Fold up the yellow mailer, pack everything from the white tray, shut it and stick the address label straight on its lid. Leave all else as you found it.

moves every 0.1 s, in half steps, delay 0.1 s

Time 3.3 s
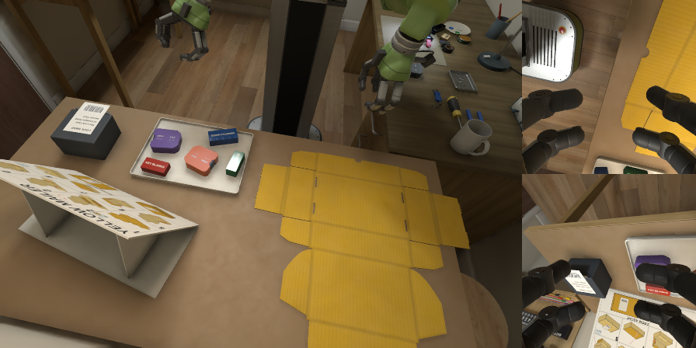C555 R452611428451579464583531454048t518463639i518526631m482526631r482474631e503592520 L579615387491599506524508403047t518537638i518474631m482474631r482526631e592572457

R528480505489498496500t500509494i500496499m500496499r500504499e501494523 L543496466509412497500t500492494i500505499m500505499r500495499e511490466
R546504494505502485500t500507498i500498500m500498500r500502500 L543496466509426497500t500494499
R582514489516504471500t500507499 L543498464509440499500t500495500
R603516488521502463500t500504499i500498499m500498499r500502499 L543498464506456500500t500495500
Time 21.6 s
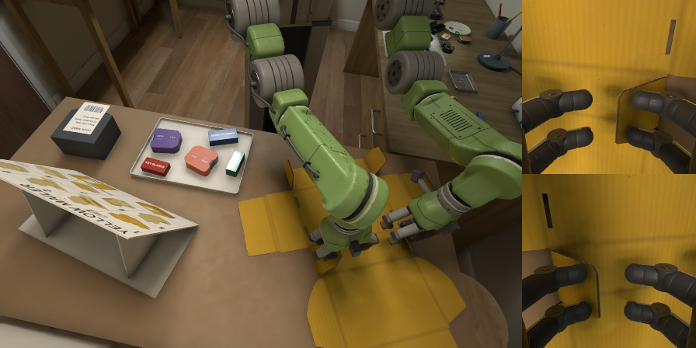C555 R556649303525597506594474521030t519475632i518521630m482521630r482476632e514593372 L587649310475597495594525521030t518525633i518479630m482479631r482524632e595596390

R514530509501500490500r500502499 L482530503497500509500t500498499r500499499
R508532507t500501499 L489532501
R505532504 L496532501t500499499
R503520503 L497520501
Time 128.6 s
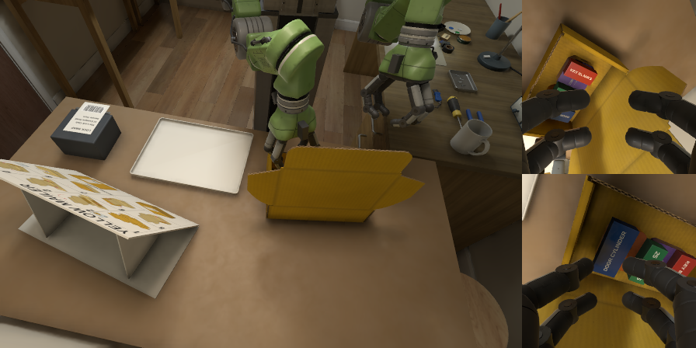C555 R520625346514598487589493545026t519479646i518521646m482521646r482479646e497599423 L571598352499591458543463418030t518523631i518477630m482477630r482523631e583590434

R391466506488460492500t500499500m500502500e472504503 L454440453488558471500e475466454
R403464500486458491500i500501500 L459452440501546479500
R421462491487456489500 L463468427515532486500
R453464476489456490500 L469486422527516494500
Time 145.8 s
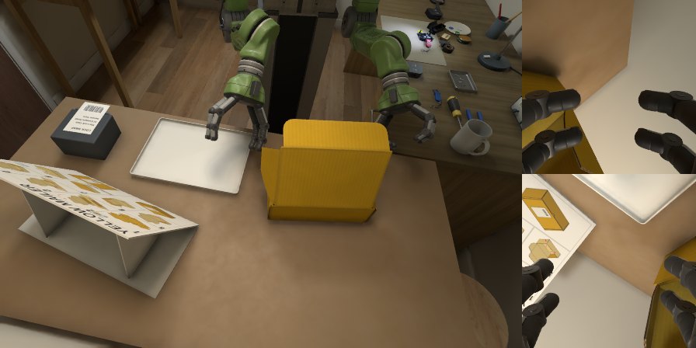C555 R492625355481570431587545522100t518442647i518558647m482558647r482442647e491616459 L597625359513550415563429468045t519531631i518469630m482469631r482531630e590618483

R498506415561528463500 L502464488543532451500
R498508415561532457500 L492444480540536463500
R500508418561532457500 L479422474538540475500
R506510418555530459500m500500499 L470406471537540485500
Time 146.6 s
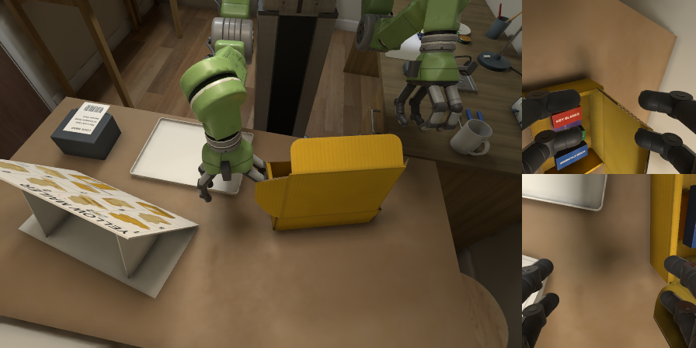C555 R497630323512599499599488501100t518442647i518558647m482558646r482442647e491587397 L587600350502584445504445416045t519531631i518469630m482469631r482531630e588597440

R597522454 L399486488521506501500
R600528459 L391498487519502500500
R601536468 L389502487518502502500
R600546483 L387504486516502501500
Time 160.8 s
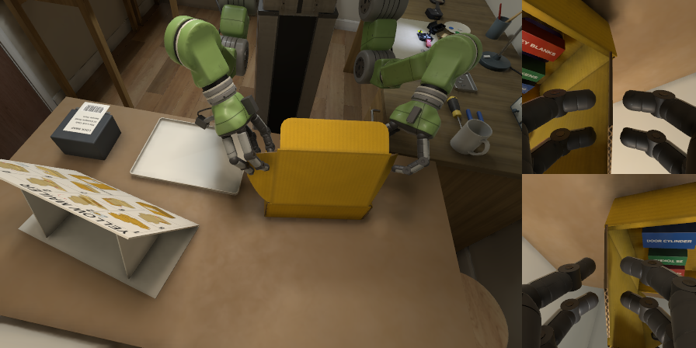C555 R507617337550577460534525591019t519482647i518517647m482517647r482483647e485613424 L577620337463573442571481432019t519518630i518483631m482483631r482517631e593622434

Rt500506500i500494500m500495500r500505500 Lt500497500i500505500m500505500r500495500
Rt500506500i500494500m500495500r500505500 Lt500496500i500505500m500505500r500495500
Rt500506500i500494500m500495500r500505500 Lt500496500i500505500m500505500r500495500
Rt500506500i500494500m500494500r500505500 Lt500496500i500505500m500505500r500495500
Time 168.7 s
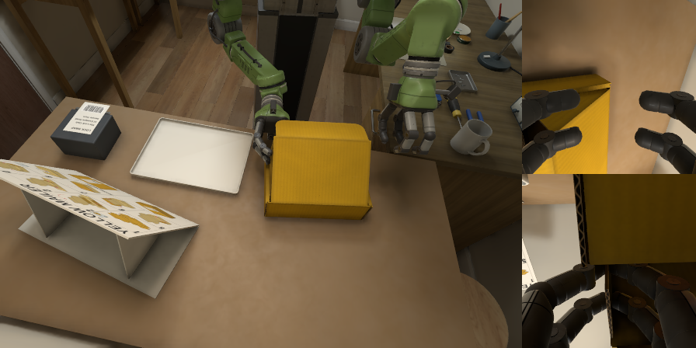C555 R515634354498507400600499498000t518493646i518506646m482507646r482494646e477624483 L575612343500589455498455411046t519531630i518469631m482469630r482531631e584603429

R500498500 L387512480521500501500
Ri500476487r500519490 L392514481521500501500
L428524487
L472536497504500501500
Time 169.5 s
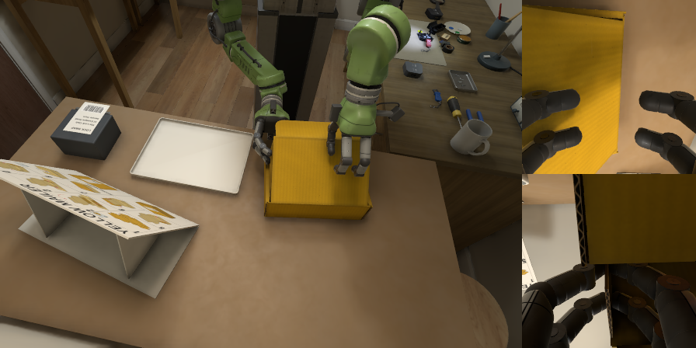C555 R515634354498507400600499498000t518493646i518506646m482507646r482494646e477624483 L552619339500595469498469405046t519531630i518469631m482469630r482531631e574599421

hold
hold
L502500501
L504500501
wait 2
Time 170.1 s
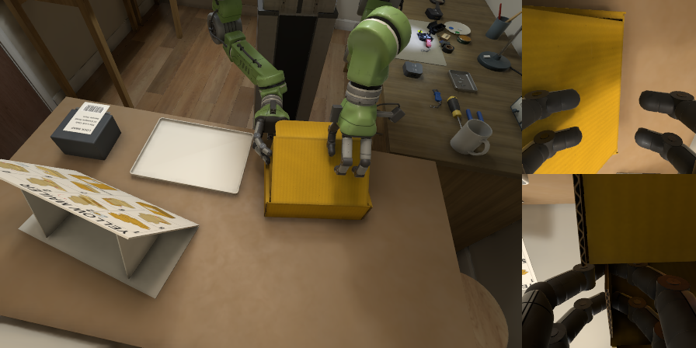C555 R515634354498507400600499498000t518493646i518506646m482507646r482494646e477624483 L552620338500595469499469405046t519531630i518469631m482469630r482531631e575599421

hold
Rt500510495i500486494m500486493r500511495
Rt500501500i500499500m500498500r500501500
Rt500499500i500501500m500501500r500499500
Rt500499500i500501500m500501500r500499500
Rt500498499i500502499m500502499r500498499
Rt500498499i500502499m500502499r500498499
Rt500492500i500510500m500508500r500492500
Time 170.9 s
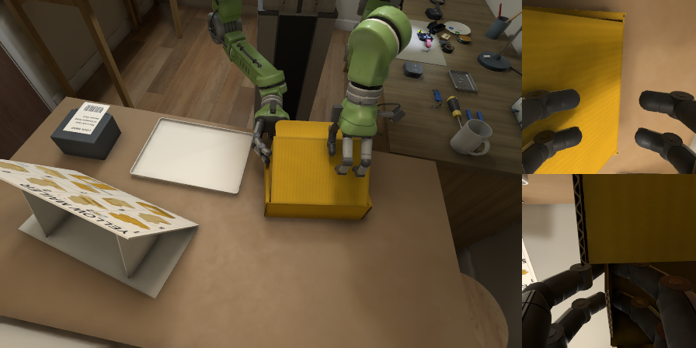C555 R515634354498507400600499498003t518490646i518509646m482510646r482491646e477624483 L552620338500595469499469405046t519531630i518469631m482469630r482531631e575599421

Rt500492500r500491500
Rr500493500
Rt500498500i500503500r500496501
R498498520t500497500i500503500m500504500r500496501
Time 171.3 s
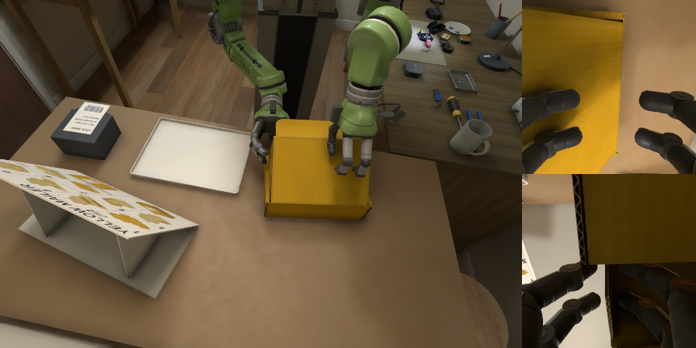C555 R515634354498507400600499498020t518482646i518518647m482517647r482483646e477624483 L552620338500595469499469405046t519531630i518469631m482469630r482531631e575599421

R494494557500504500500m500503500
R479490577500510500500
R455486565498522499500 Lm500500501
R435484538503528503500t500495500i500505500m500505500r500495500
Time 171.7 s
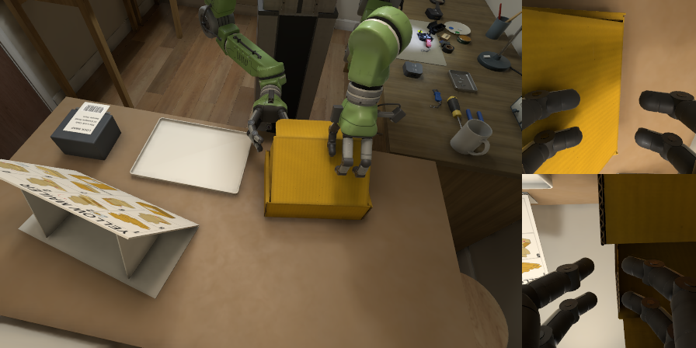C555 R510632366491507401600499491025t518479646i518520647m482520647r482480647e467620488 L552620339500595469499469405046t519531630i518469631m482469630r482531631e575599421

R429482512511526510500t500490500i500511500m500510500r500489500
R434482497525518521500t500485500i500515500m500515500r500485500 L500508506
R449480489538504531500t500483500i500518500m500518500r500482500 L500522519
R466478487549490537500t500483500i500518500m500519500r500482500 L499538529
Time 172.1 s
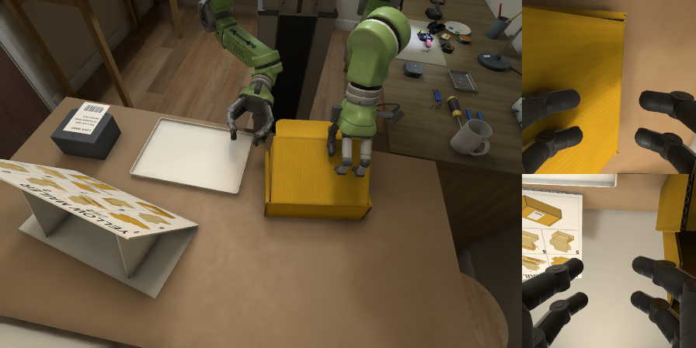C555 R496629366478521405597515481054t518464647i518534647m482534647r482466647e471619493 L552621340500595469499469405046t519531630i518469630m482470631r482531631e575600422

R477476486552482540500t500483500i500519500m500519500r500481500 L500546532m500499500
R482476484555478539500t500483500i500518500m500518500r500482500 L501548530
R485478480557478538500i500513499 L501546523
R485480474561480533500i500507499 L500540519m500498500
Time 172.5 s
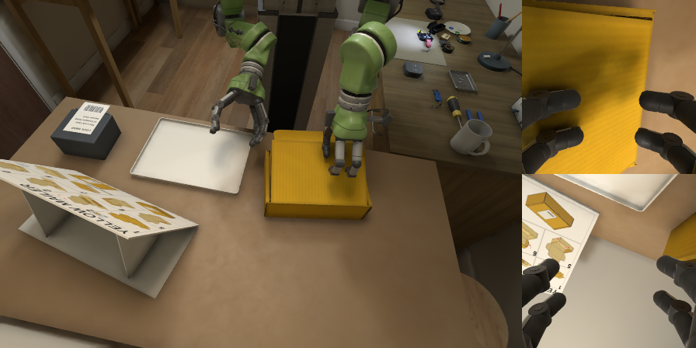C555 R492626363481550415590543505096t518444647i518556647m482556647r482444647e483623484 L552631345500595469499469405045t519531630i518470630m482470631r482531631e577606428

R488488460563490514500 L500532513
R488494446563504493500 L499522508
R491500432563518476500 L501512504m500498500
R491504424561526463500 L501500503i500499501
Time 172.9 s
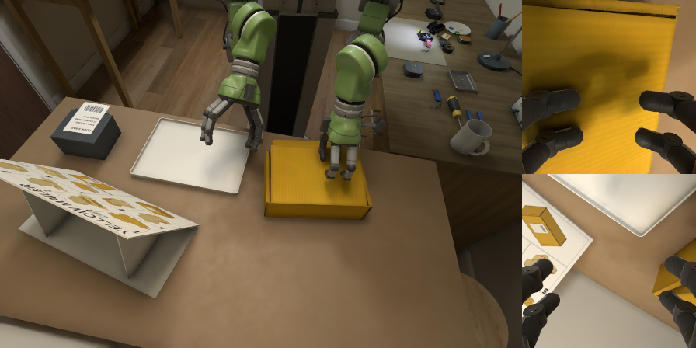C555 R489626353483581444590536523100t518442647i518558647m482558647r482442647e492624448 L552636347500595469498469405046t519531630i518469630m482470631r482531631e577609431

R490506421561532457500 L501480496m500498500
R488506420561534455500 L499458489m500498500
R490508423559534456500 L500444481m500499500
R490510429554530459500 L500440475i500500499m500501500
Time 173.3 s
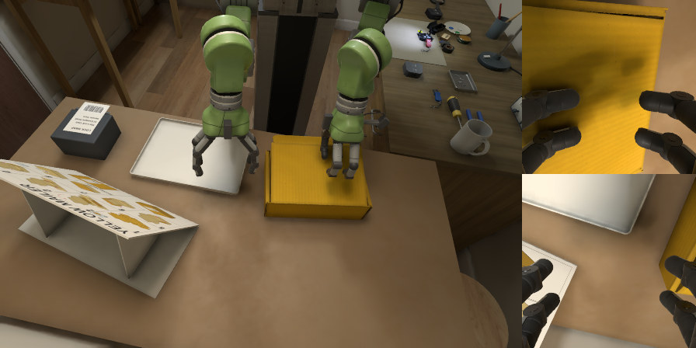C555 R487628337503599485600499508101t518442647i518558647m482558647r482442647e489605414 L551629344500595469499469405047t519531630i518468631m482468631r482531631e576605428

R495506458536520474500 L500440466
R501500485514508488500 L500442460
L500450460
L502458463
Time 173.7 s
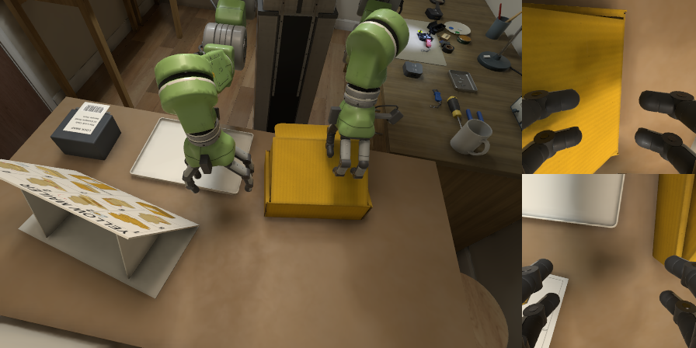C555 R487629332514599500599486498101t518442647i518558647m482558647r482442647e485594404 L551618336500595470498470405046t519531630i518469630m482469631r482531631e574597419

L502466467
R501500503 L502474469
L501484479
hold
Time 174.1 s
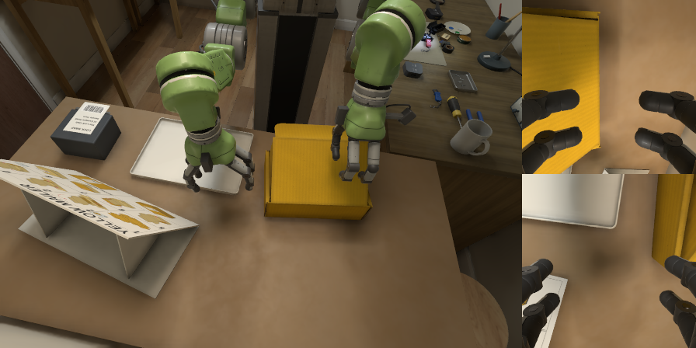C555 R487629332514599500599486499101t518442647i518558647m482558647r482442647e485594404 L551613330500595470498470405046t519531630i518469630m482469631r482531631e573592412

L502498501
hold
hold
hold
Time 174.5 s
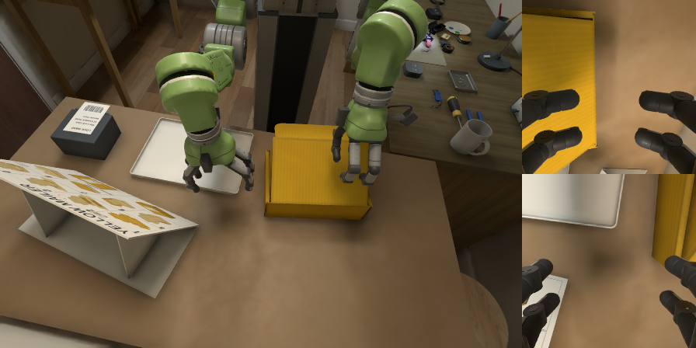C555 R487629332514599500599486499101t518442647i518558647m482558647r482442647e485594404 L551613329500595469498469405046t519531630i518469630m482469631r482531631e573592412

R503498503
hold
hold
hold
L499502529
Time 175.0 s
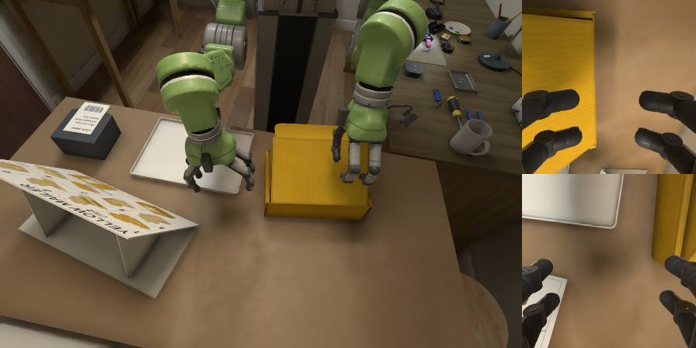C555 R487629332514599500599486499101t518442647i518558647m482558647r482442647e485594404 L551613329500595469498469405046t519531630i518469630m482469631r482531631e573592412

R505498497 L498506556497500501500
R521500469e508472475 L498508571e506522532
R541504438e517462447 L498506571498500499500e508526553
R562508426e526468439 L496508568498500499500e508518558
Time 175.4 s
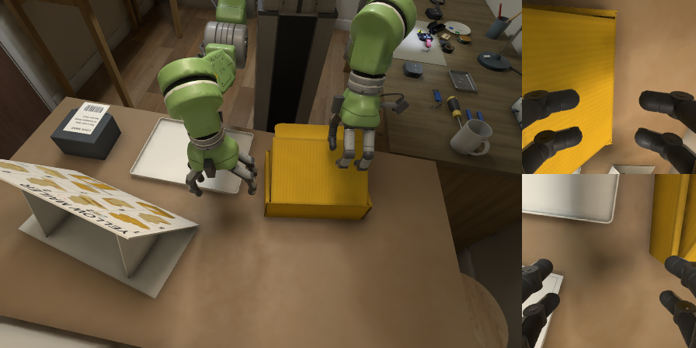C555 R491629326514599501599486499101t518442647i518558647m482558647r482442647e487590399 L550614342499594467499467406046t519531630i518469630m482469631r482531631e574597422

R576514436 L496514568498498499500
R588514455 L497510566
R596516471 L496512568
R599522482 L497520566500500500500
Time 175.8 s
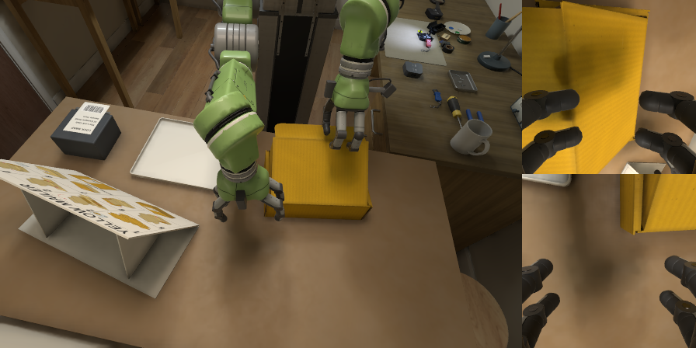C555 R508633315514599501599486499101t518442647i518558647m482558647r482442647e495586390 L550617355500594466499466406046t519531630i518469630m482469631r482531631e577601434

R599528488 L495526559
R598540496 L496520537
R596546504
R592552507 L501500503
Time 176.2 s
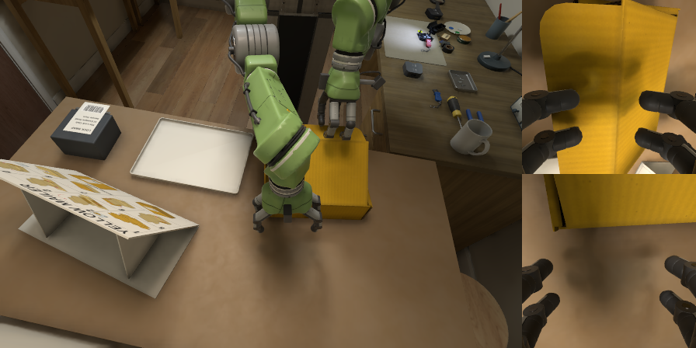C555 R528641314514599501599486499101t518442647i518558647m482558647r482442647e504586389 L549620363500594466499466406046t519531630i518469630m482469631r482531631e579605441

R585548509 L501500503
R557532512 L499504502
R524512516 L499508502
R503502516 L499510504
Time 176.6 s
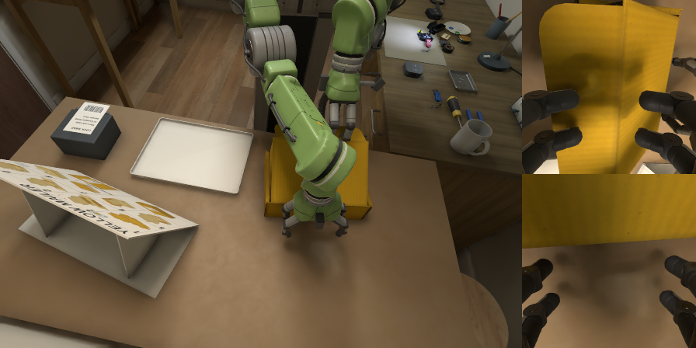C555 R540648315514599500599486499101t518442647i518558647m482558647r482442647e510587390 L549621362500594466499466406046t519531630i518469630m482469631r482531631e579605441

R501500517 L499512504
R501502515 L498518499502500501500
R502500513500498500500 L499526496
L502524494487500500500
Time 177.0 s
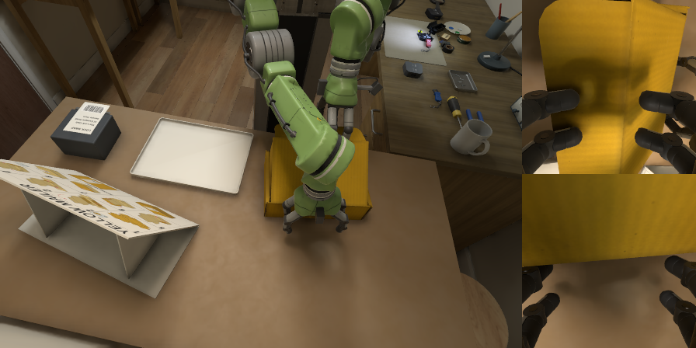C555 R540648318514599500599486499101t518442647i518558647m482558647r482442647e510590392 L549625362500594467499467406046t519531630i518469630m482469630r482531631e579607441

R500500506 L502520494468500500500
L500514494460500500500
L499512491462500500500
L501510485470500501500
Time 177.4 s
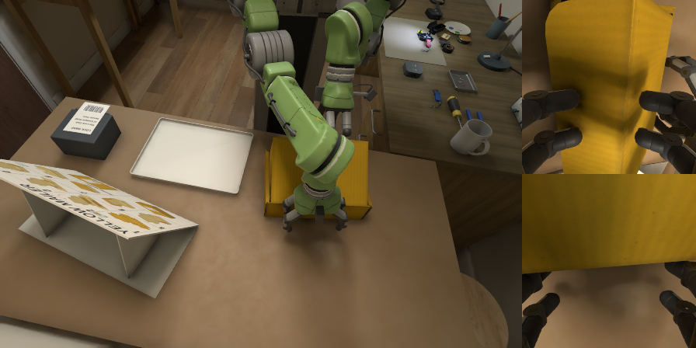C555 R540648319514599500599486499101t518442647i518558647m482558647r482442647e510591393 L549628360500584446499446416046t519531630i518468630m482469630r482531631e582616450

L499510483481500500500m500500501
L499510479496500501500i500501501
L498510480504500499500
L500506487
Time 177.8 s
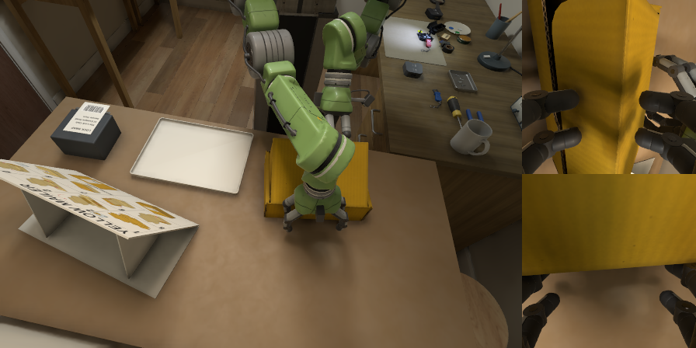C555 R540648318514599500599486499101t518442647i518558647m482558647r482442647e510591393 L549630356499581442500442419047t519531630i518468631m482468630r482531631e583618450

R499498502 L499502496i500501500
L500500500500500500500m500501501
L500500500
hold
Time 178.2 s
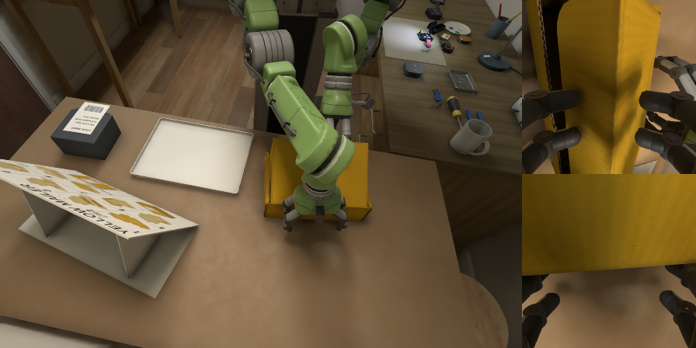C555 R540648318514599500599486499101t518442647i518558646m482558647r482442647e510590393 L549630355499582443499443418046t519531630i518468631m482468630r482531631e582618449

Lm500501501
L500508500496500499500
L500522500489500501500
L499532502i500501500
L499528502500500500500m500502501
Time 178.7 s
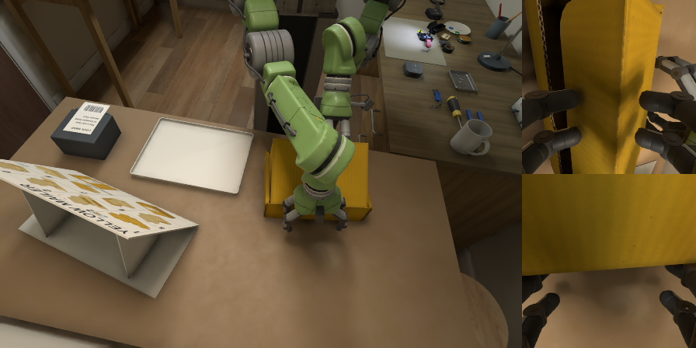C555 R540648318514599500599486499101t518442647i518558646m482558647r482442647e510590393 L549633355499580440500440420046t519531630i518469631m482468631r482531631e584619453

Ri500499501 L499522502506500500500
L499518502509500499500i500503499m500503499r500497499
L500516506515500499500t500496500i500507498m500507497r500494498
Ri500499500 L501514515525500500500
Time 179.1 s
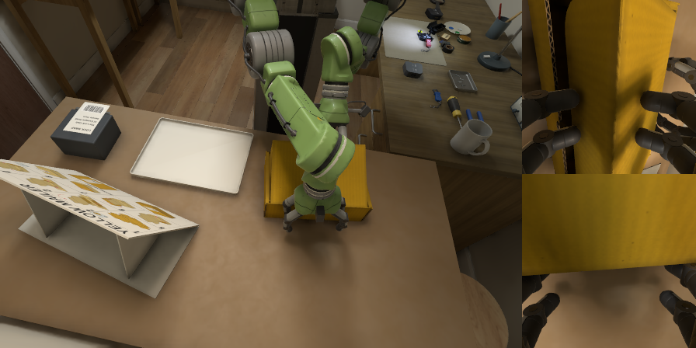C555 R540648318514599500599486499100t518442647i518558647m482558647r482442647e510590393 L549637356499582443499443418047t519532630i518469631m482468631r482531630e584619451

L502516520540500499500i500505499
L499516521555500499500m500502500
L498516518563500500500t500496499i500505499m500504500r500495500
Ri500500499 L498516518561500499500i500503500m500502501r500497501
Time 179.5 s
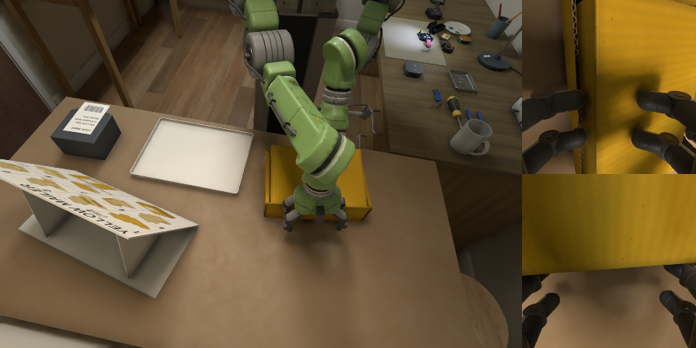C555 R540648318514599500599486499100t518442647i518557647m482558647r482442647e510591393 L549641360500596471499471404039t519529630i518474630m482473629r482527629e579612439

L499512515551500500500t500501500i500498500m500499500r500502501
Ri500501500e501500498 L500510513538500500500i500496501m500497501e490450455
Ri500501500 L499506508523500501500t500504501i500493501m500494501r500506501e495466471
L500504506t500503501i500495501r500506502e499484485
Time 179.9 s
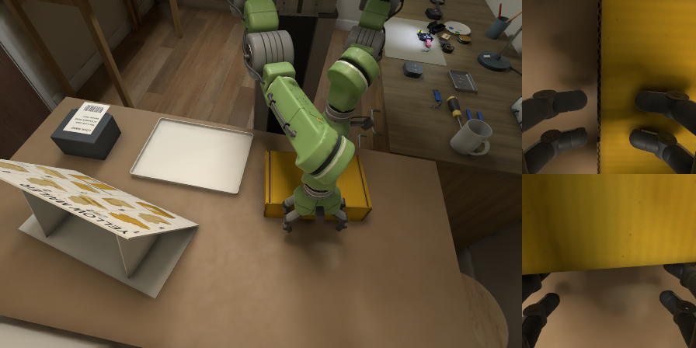C555 R540648318514599500599486499100t518442647i518558647m482558647r482442647e510591393 L549644363500600503499503400040t519529630i518473630m482473630r482527630e577603430

Lr500506501e500498494
Lt499502501r500505501
Lr500504501
Lr500503502
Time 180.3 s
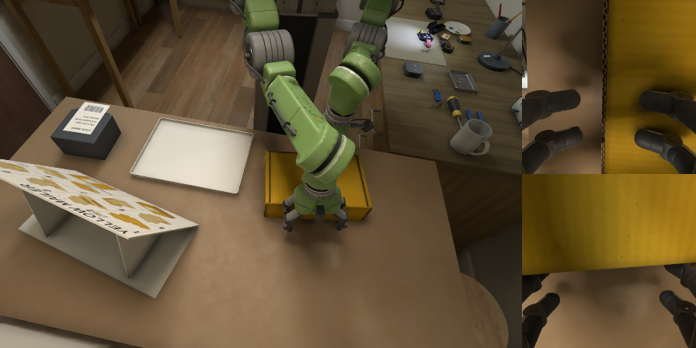C555 R540648318514599500599486499100t518442647i518558647m482558647r482442647e510591393 L549644363500600505499505400046t518531630i518469630m482469631r482532630e577602430

R499478502t500506500i500494500m500495500r500504500 L506484496t500493501i500505500m500506500r500495501
R498440499497498501500t500512500i500489500m500490500r500510500e501494496 L518452485t501487500i500511500m500511500r500489501e503448484
R491416503495490503500t500511500i500488500m500489500r500511500e502496494 L537432466i500512500m500512500e507422473
R479420514491478508500t500508500i500488500m500489500r500511500 L555440447i500505500m500505500r500494500
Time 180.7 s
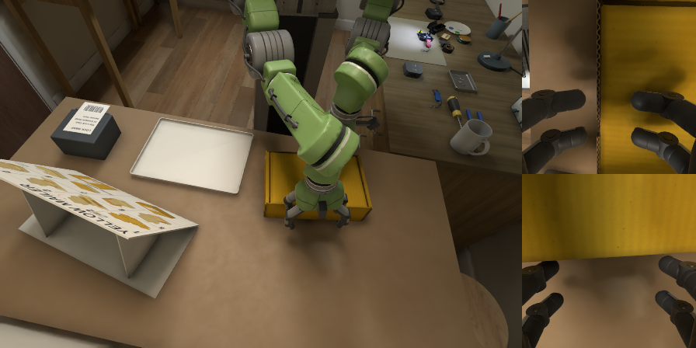C555 R539639318513599498599487502081t518452647i518549646m482550647r482450647e510590393 L553636360499600505499505400026t519520631i518478631m482478631r482524631e578594427

R463440524487464513500t500504500i500488500m500489500r500511500 L571458433501500498500t500502500i500504500m500504500r500494500
R452458531484452516500t500504500i500488500m500488500r500511500 L577466426t500502500
R444470536481444519500t500505500i500488500m500488500r500511500 L567476436498518499500t499500500
R438472541479442520500t500507500i500495500m500494500r500510500 L545488458493552502500t500499499i500504498m500505498r500495498
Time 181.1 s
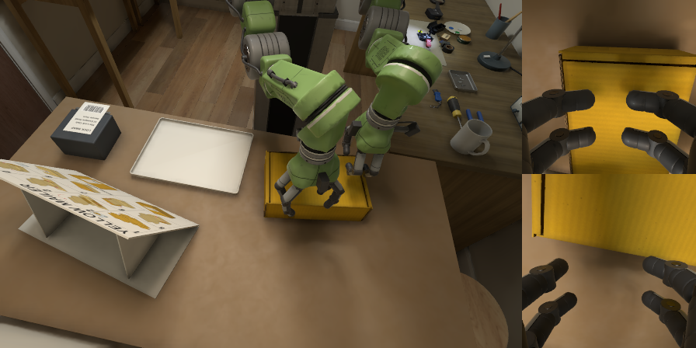C555 R530629323506599489594498533061t518458647i518535647m482536647r482463647e507596399 L567629345500600506495506400023t519521630i518481630m482482631r482518631e581585416

R438472543479440520500t500510500i500495500m500495500r500505500 L527496475491578501500t500492496i500514493m500514493r500486492
R438472543479440520500t500505499i500492498m500491498r500508498 L520496483491588501500t500499500i500502500m500502499r500498499
R430482546482450517500t500517496i500472492m500472492r500526492 L518496483493588502500t500500501i500496502m500496502r500504502
R414494552489468513500t500503500i500500501m500499500r500501500 L519500481495588503500m500492504r500508504
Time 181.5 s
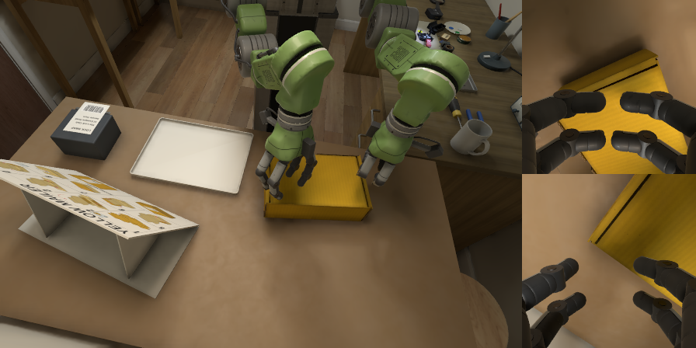C555 R517624331500597474573517566038t518469645i518523644m482523645r482476645e502603412 L572628340500600501440501420015t518517629i518486629m482487629r482513629e583582415

R402504556494482511500t500506500i500497500m500497500r500504500 L516500482497588501500t500501501
R397508559497486509500t500496502i500514503m500513503r500487503e476516534 L513500487498588499500e504470493
R395508562497486509500i500508501 L508498494498588499500
R395508562495486509500r500493501 L504498499498588499500
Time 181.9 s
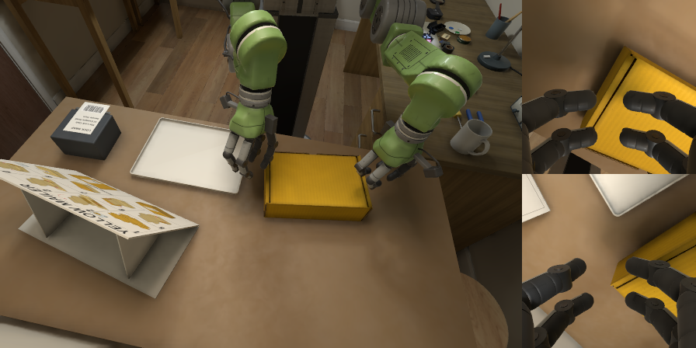C555 R497625342498595470564524573040t518471646i518527646m482527646r482473646e493610424 L575629337500600501404500470020t518518630i518482630m482482631r482518630e584577413

R397508563495486509500m500503501 L501498503498570499500e501502498
R397506563495486509500 L501498504500536500500
R395506562497486509500
R396506561497486509500
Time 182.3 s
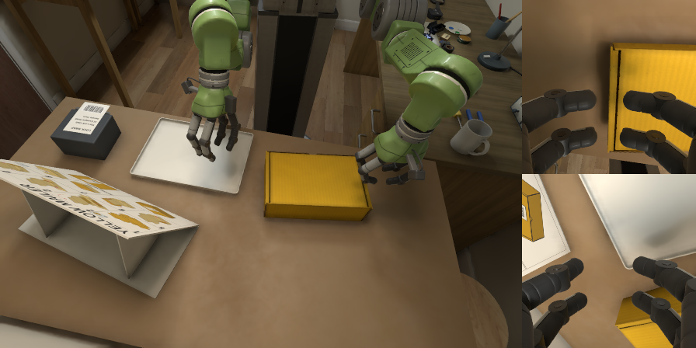C555 R476626355496594466554531578044t518470647i518530646m482530647r482470646e487614437 L575628337500600500400500502020t518518630i518482630m482482631r482518630e584577413

R396508561497486509500
R398508561495486509500
R398506561495488509500
R398506561495488509500
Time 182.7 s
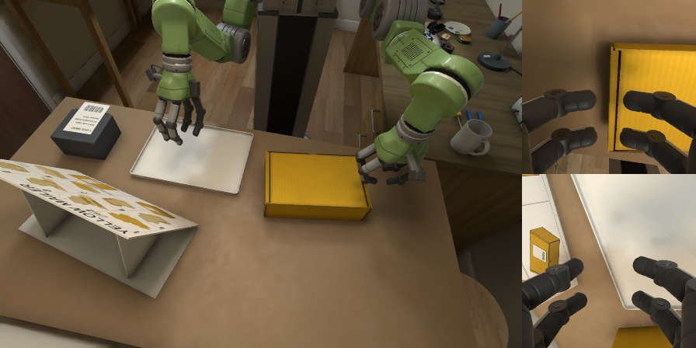C555 R454627367494592462544536582044t518470647i518530646m482530647r482470646e485616446 L575629337500600500400500501020t518518630i518482630m482482631r482518630e584577413

R400506562497486509500
R400506562497486509500
R400506562495488509500
R398506561495488509500
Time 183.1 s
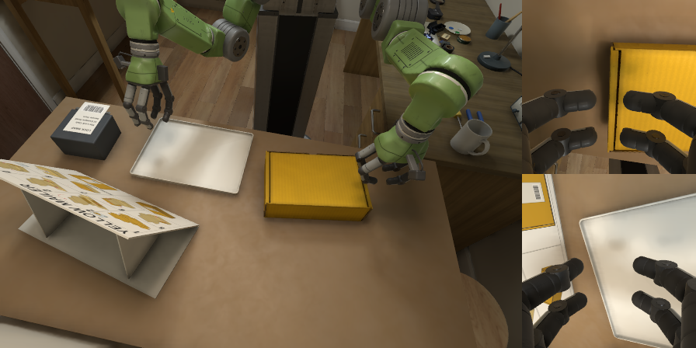C555 R433629379493591458534542584044t518470647i518530646m482530647r482470646e482616450 L575629337500600500400500501020t518518630i518482630m482482631r482518630e584577413

R398506561495486509500
R398506559495486509500
R400506560495488509500
R400504560495488509500
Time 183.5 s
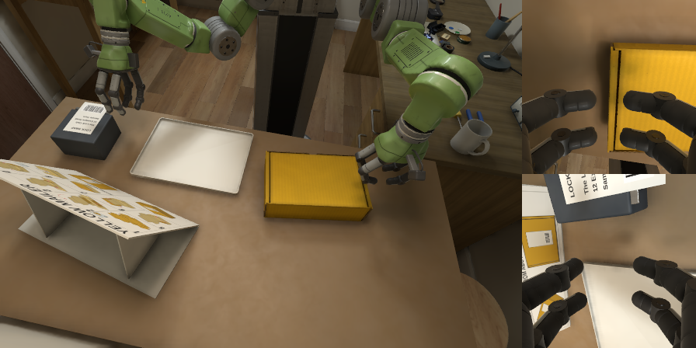C555 R412630391493588454523547585044t518470647i518530646m482530647r482470646e474615450 L575629337500600500400500501020t518518630i518482630m482482631r482518630e584577413

R400504562497488509500
R400506562497486509500
R423504548498490508500
R462500527
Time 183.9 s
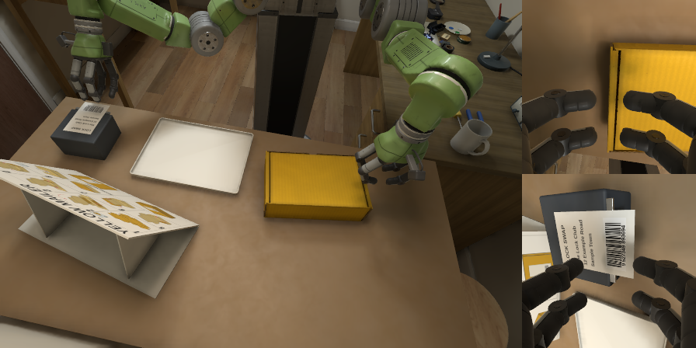C555 R392632402493587451513550586044t518470647i518530646m482530647r482470646e463613451 L575629337500600500400500501020t518518630i518482630m482482631r482518630e584577413

R493498508499500502500
L504500501
hold
hold
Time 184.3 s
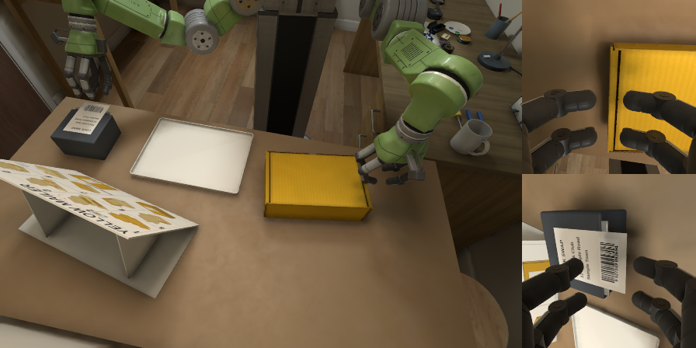C555 R391632403493586450512550586044t518470647i518530646m482530647r482470646e462612452 L575629337500600500400500501020t518518630i518482630m482482631r482518630e584577413

hold
R500498500
R502498501
hold
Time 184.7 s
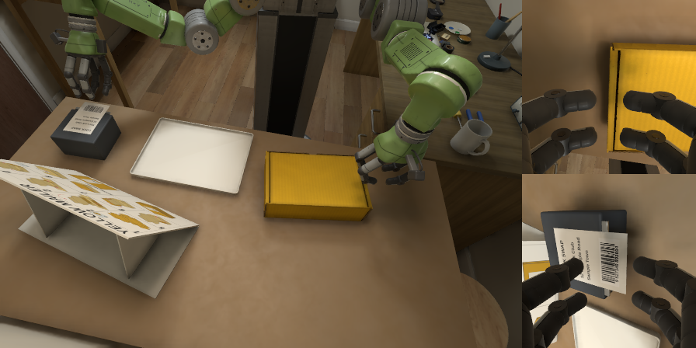C555 R391632403493587450512550586044t518470647i518530646m482530647r482470646e462612451 L575629337500600500400500501020t518518630i518482630m482482631r482518630e584577413

hold
hold
R500518500
R498538499
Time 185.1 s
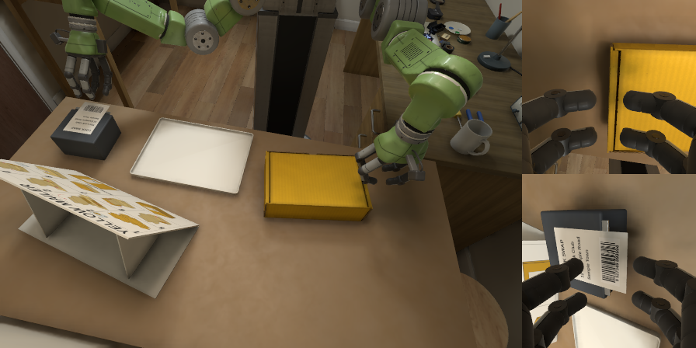C555 R391633403493587450512550586044t518470647i518530646m482530647r482470646e463613452 L575629337500600500400500501020t518518630i518482630m482482631r482518630e584577413

R497546497
R497542497
R497528489
R499512479
